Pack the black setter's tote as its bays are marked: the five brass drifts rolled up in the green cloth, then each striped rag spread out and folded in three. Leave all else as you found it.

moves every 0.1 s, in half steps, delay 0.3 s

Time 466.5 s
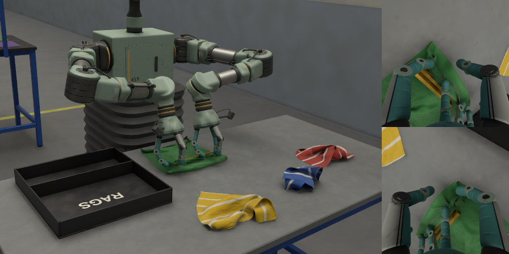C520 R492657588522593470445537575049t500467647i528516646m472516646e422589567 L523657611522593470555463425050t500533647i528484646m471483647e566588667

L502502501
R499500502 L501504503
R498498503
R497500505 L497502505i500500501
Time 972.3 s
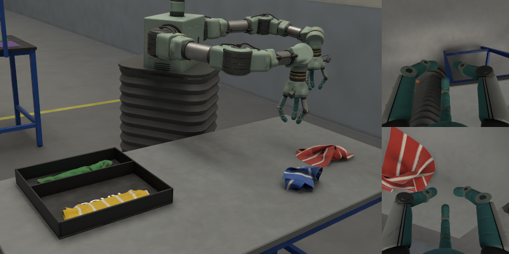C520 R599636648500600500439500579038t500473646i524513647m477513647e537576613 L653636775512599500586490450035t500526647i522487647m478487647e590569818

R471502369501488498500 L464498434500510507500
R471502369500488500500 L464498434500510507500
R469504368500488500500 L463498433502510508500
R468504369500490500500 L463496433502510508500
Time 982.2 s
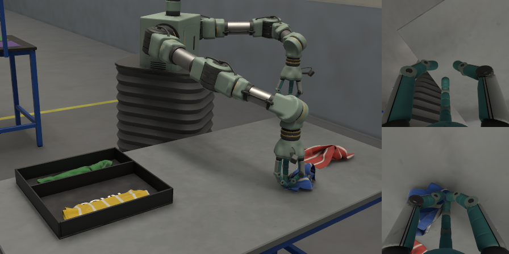C520 R581662567504600496416506554004t500489646i506505646m491507647e522589610 L610636716500600500566500424035t500526647i522487647m478487647e594569784

R495502508
hold
hold
hold
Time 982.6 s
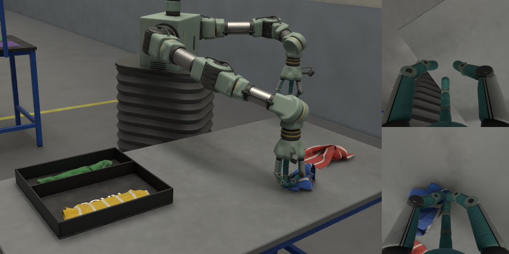C520 R581662567504600496416506554004t500489646i506505646m491507647e522589610 L610636716500600500566500424035t500526647i522487647m478487647e594569784

R493496507
R492488509
R489476510
R486462510
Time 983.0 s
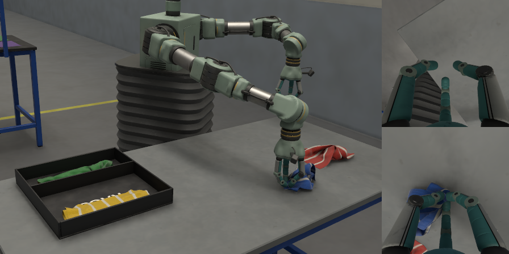C520 R581662567504600496416506554004t500489646i506505646m491507647e522589610 L610636716500600500566500424035t500526647i522487647m478487647e594569784

R482450510502500501500
R477446514
R469450518502502501500
R461460523500504500500i473483476
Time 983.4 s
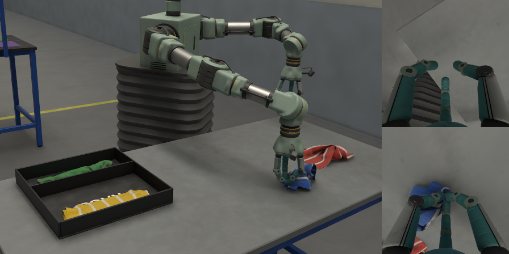C520 R580659567504600496416505554003t500490646i506504645m491507646e519587607 L610636716500600500566500424035t500526647i522487647m478487647e594569784

R455468525500506500500
R451474528500506500500
R451476528500506500500
R455478525
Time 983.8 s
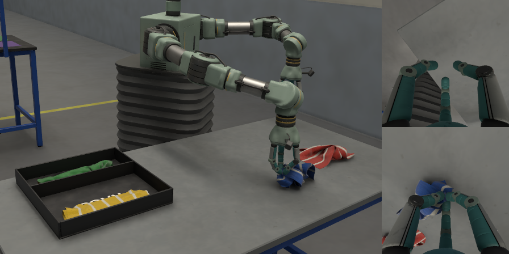C520 R574651570503600496417505555003t500490646i506504645m491507646e507580600 L610636716500600500566500425035t500526647i522487647m478487647e594569784

R464482522500504500500
R475488517
R485492512
R491494506
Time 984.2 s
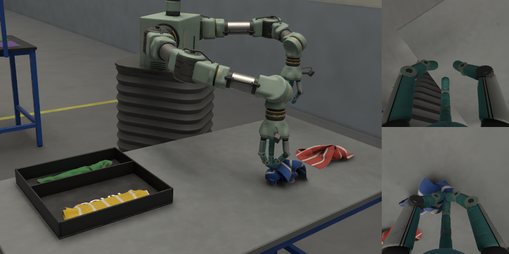C520 R568649573503600496418505557003t500490646i506504645m491507646e499579596 L610636716500600500566500424035t500526647i522487647m478487647e594569784

hold
hold
hold
hold
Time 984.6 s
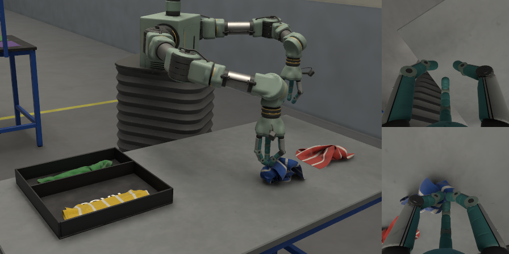C520 R565648575503600496419505558003t500490646i506504645m491507646e495578595 L610636716500600500566500425035t500526647i522487647m478487647e594569784

hold
R499496504
R500494507
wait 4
R497492505501502498500 L496498499
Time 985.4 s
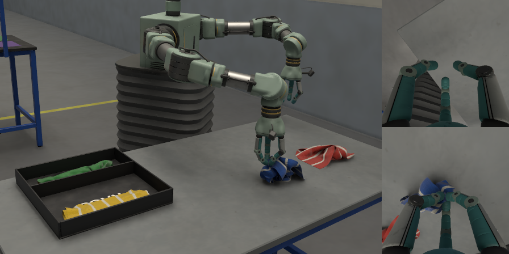C520 R565648575503600496419505558003t500490646i506504645m491507646e495578595 L610636716500600500566500424035t500526647i522487647m478487647e594569784

R495484511 L493498496500502500500
R492472519500504500500 L489498488500506500500
R490460530500506500500 L486496481500508500500
R488448537498508499500 L481496474500510500500
R485438545498510499500 L479494467500510500500
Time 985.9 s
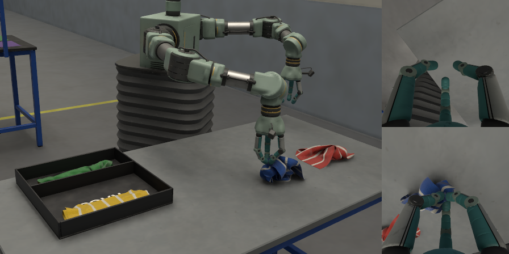C520 R565646576504600497419505559003t500490646i506504645m491507646e495577595 L609636715500600500565500424035t500526647i522487647m478487647e594569784

R484432550498512499500 L476494463500512500500
R485428552498512499500 L475494462498514499500
R483428551498512499500 L475494462498514499500
R485428552501512498500 L475494462498514499500
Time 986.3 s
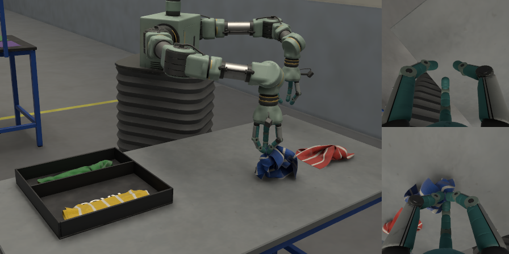C520 R564639581504600496422506562003t500490646i506504645m491507646e491574594 L607636710500600501561500421035t500526647i522487647m478487647e594569780

R483428551501512498500 L475494462500512500500
R483428551501512498500 L475496462500512500500
R483428551498512499500 L475496462500512500500
R485430552498512499500 L475496462500514500500
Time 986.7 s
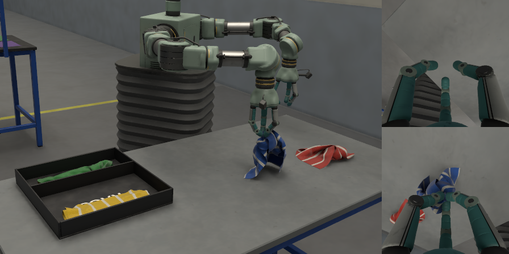C520 R561626590505600495427507568003t500490646i506504645m491507646e487568593 L602635703500600500554500416035t500526647i522487647m478487647e594568773

R486436548498512499500 L477494466500512500500
R487444542500510500500 L480496472498510499500
R491456532 L484496480497508501500
R494468524500504500500 L490496486
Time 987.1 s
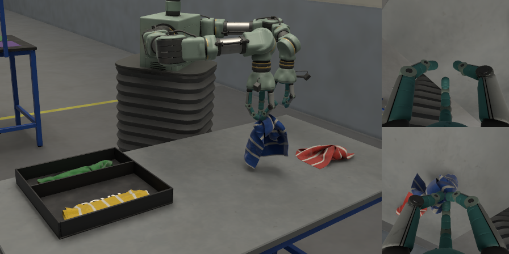C520 R559616597505600494431508572003t500490646i506504645m491507646e486565593 L599635697500600501548500413035t500526647i522487647m478487647e593568768

hold
L497498498500502500500
hold
L496498502
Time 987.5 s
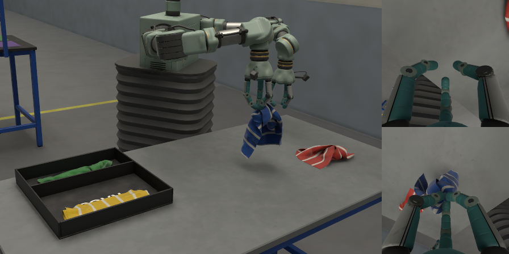C520 R558610602505600493434508575003t500490646i506504645m491507646e486562593 L597635693500600500545500411035t500526647i522487647m478487647e592568764

hold
hold
hold
hold
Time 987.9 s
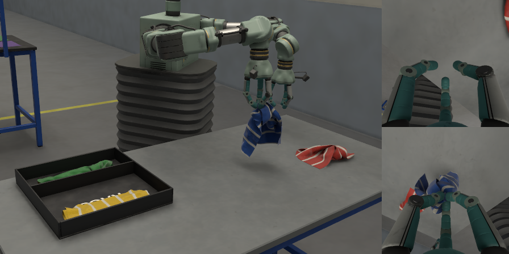C520 R558609602505600493434508575003t500490646i506504645m491507646e486561593 L596635693500600500544500410035t500526647i522487647m478487647e592567763

L500498507
hold
L500498507
R498496503
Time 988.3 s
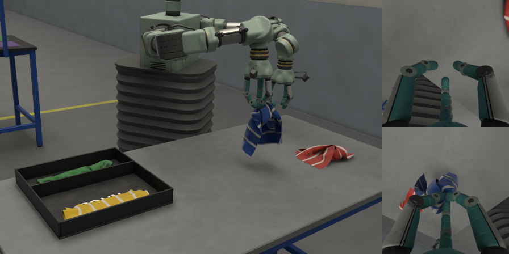C520 R558609602505600493434508575003t500490646i506504645m491507646e486561593 L596635693500600500544500410035t500526647i522487647m478487647e592567763

hold
hold
hold
hold
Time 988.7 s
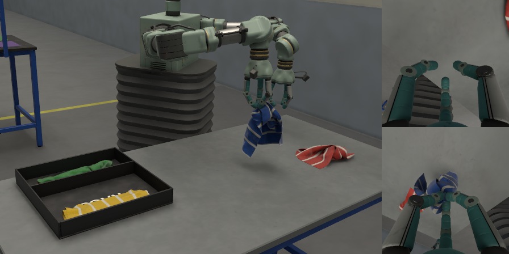C520 R558609602505600494434508575003t500490646i506504645m491507646e486561593 L597635693500600500544500410035t500526647i522487647m478487647e592567764

hold
hold
hold
hold
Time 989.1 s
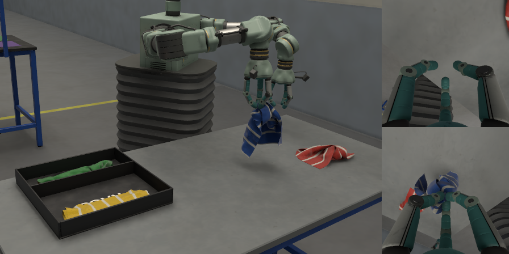C520 R558609602505600494434508575003t500490646i506504645m491507646e486561593 L597635693500600500544500410035t500526647i522487647m478487647e592567764

hold
hold
hold
hold
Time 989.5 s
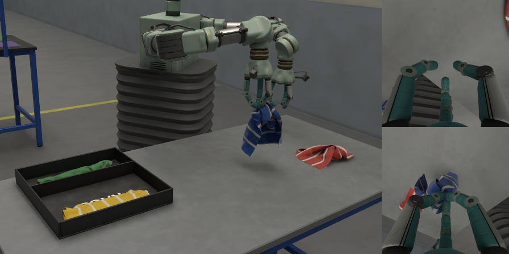C520 R558609602505600494434508575003t500490646i506504645m491507646e486561593 L597635693500600500544500410035t500526647i522487647m478487647e592567764

hold
hold
R499496504
R501496506 L500496507 B500500499
R506496509 L501496510500498500500 B500499497
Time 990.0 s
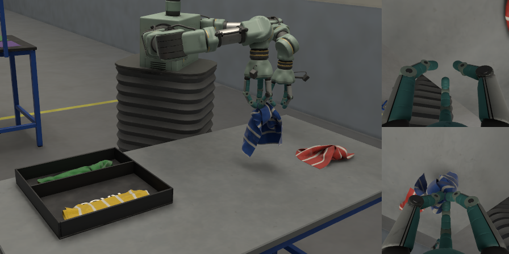C520 R558609602505600494434508575003t500490646i506504645m491507646e486561593 L597635693500600500544500410035t500526647i522487647m478487647e592567764

R510496511500498500500 L503496514 B500499495
R513498513 L504498517500496500500 B500499494
R516498515500496500500 L506498520 B499499493
R520496520500496500500 L507498526500496500500 B499498491
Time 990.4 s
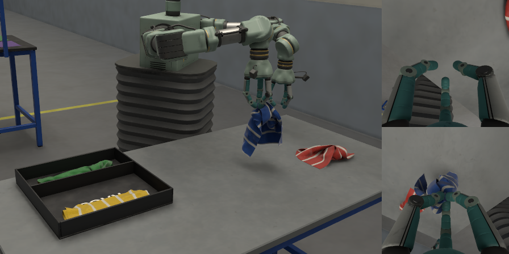C520 R557609602505600493435508575003t500490646i506504645m491507646e486561593 L597635693500600500544500410035t500526647i522487647m478487647e592567763

R524496522498494499500 L508498529500494500500 B499498490
R527496525498494499500 L508498532500494500500 B500498488
R533498526500494500500 L513498535500494500500 B500497487
R538496530500494500500 L515498539500494500500 B499497486
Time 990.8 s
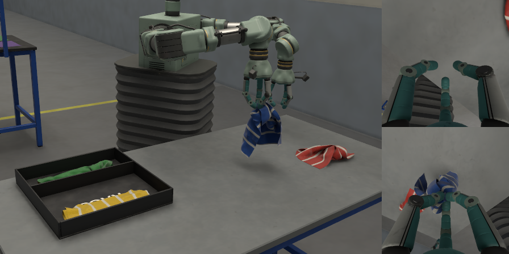C520 R557609602505600493435508575003t500490646i506504645m491507646e485561593 L596635693500600500544500410035t500526647i522487647m478487647e593567763

R540496531500492500500 L516498541500492500500 B499497485
R539496535500492500500 L513496546500492500500 B499497483
R543496540500490500500 L515496550500490500500 B499496482
R546498539500490500500 L517498551500490500500 B499496481
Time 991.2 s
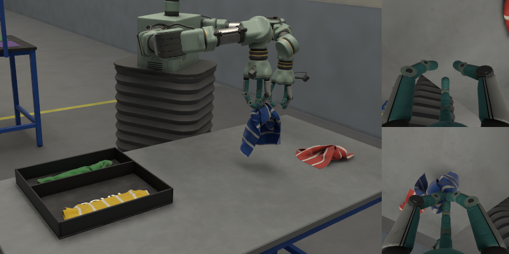C520 R557610601505600493435508576003t500490646i506504645m491507646e484560594 L596635692500600500543500410035t500526647i522487647m478487647e595567763

R550498540499490497500 L519498555500490500500 B499496481
R554498542499490497500 L521498556500490500500 B499496480
R556496546500490500500 L521498559500488500500 B499496479
R558494547500490500500 L520498561500488500500 B499496477
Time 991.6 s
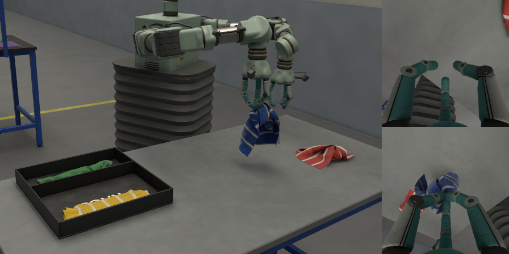C520 R556609601505600493435508576003t500490646i506504645m491507646e484559594 L596635692500600500543500410035t500526647i522487647m478487647e596567762

R559496548500488500500 L521498564500488500500 B499495477
R561496549500488500500 L522498565500488500500 B499495477
R561498549500488500500 L522496565500488500500 B499495476
R563498550500488500500 L524498566500488500500 B499495475
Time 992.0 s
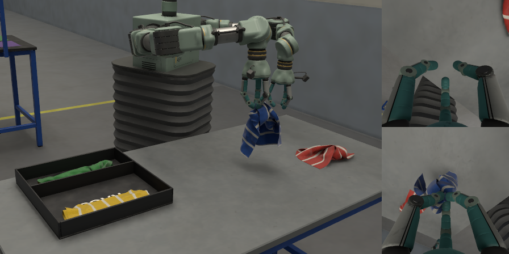C520 R555609601505600493436508576003t500490646i506504645m491507646e483559595 L596635691500600500543500410035t500526647i522487647m478487647e598567762

R564498551499488497500 L523498567500488500500 B499495476
R564496551499486497500 L525498569500488500500 B498495476
R564496551498486499500 L525496569500488500500 B498495475
R564496551500486500500 L525496569500486500500 B499495475
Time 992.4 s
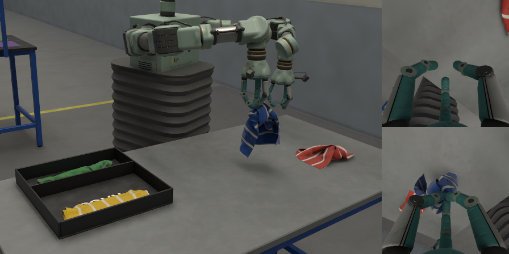C520 R555609600505600493436508576003t500490646i506504645m491507646e482558596 L596635691500600500543500410035t500526647i522487647m478487647e600567761

R564498551500488500500 L523496567500486500500 B499495475
R565498550500488500500 L524498566500486500500 B499495475
R564498549500488500500 L524498566501488498500 B499495476
R561496549501488498500 L524496566501488498500 B499495476
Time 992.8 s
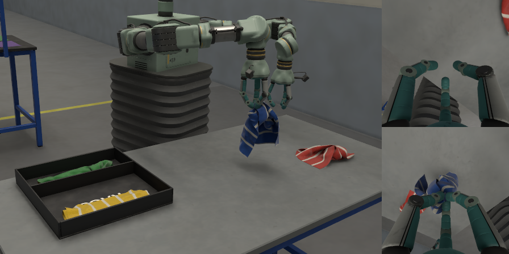C520 R555609601505600493436508576003t500490646i506504645m491507646e481558599 L596635691500600500542500409035t500526647i522487647m478487647e602567761

R561498549501488498500 L522498565500488500500 B498495476
R559496548499488497500 L521498564500488500500 B498496477
R558496547498488499500 L519498562500488500500 B499496478
R557496544498488499500 L520498561500488500500 B499496478
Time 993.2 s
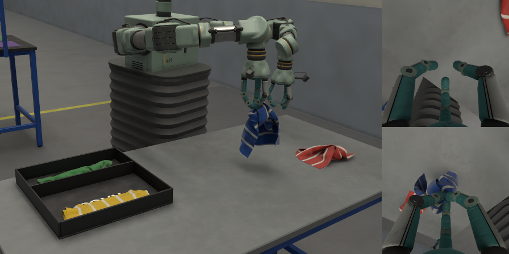C520 R555609600505600494436508577003t500490646i506504645m491507646e481557603 L596635691500600500542500409035t500526647i522487647m478487647e603567761

R557498542500490500500 L521498556502490501500 B499495479
R551498538500490500500 L520498554502490501500 B499496480
R547498538500490500500 L517496551501490498500 B499496481
R545498537500490500500 L518496550501490498500 B499496482
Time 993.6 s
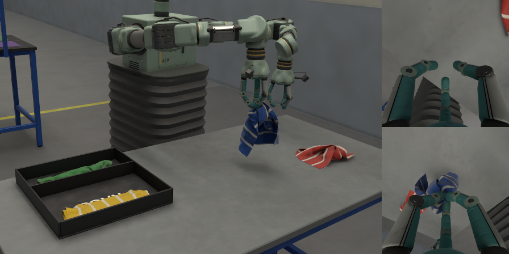C520 R555609601505600493436509577003t500490646i506504645m491507646e481557607 L596635691500600499542500409035t500526647i522487647m478487647e603568761

R544496536501490498500 L516496549500490500500 B499496483
R540496533499492497500 L515496543500492500500 B499497484
R537498531498492499500 L513496539500492500500 B499498485
R535498530500494500500 L512496536500492500500 B500498486
